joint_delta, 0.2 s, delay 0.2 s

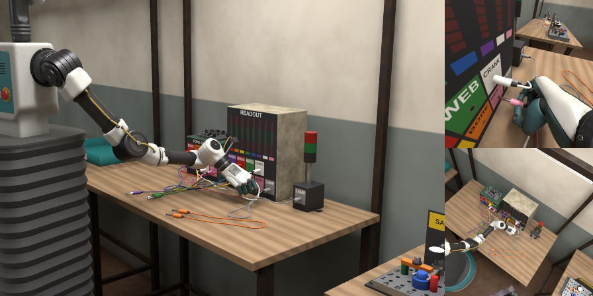R joints 26 22 50 -25 -58 117, 527 -566 875, 48 -12 -87, -24 -97 0, 2, tips 17 34 106, 19 57 108, 7 45 63, -10 43 55, -22 42 51. Torso joints 457. Base. Camera -990 -1556 1435, 79 58 -21, 59 -80 0

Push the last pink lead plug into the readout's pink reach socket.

R506499505504493489498t503517490i503483489m500500500r500500500l500500500 B500500500
